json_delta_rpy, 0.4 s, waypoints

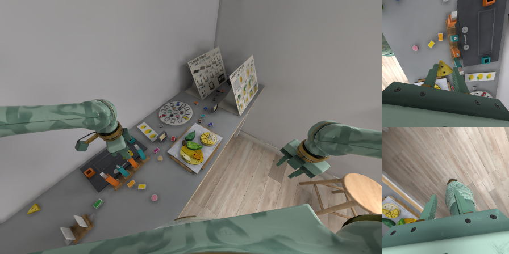R 248 -398 192, 0 -1 -100, -94 -34 1, 42. L 395 208 215, -1 1 -100, 94 35 -1, 34. Base. Head -8 50. Camera 112 -11 668, 64 -9 -77, -14 -99 0

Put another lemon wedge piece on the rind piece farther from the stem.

{"right": {"position": {"x": 0.4, "y": -0.2, "z": 0.6}}, "left": {"position": {"x": 52.6, "y": -88.8, "z": -44.3}, "rotation": {"roll": 0.0, "pitch": -0.2, "yaw": -0.9}, "grip": 0.19}}
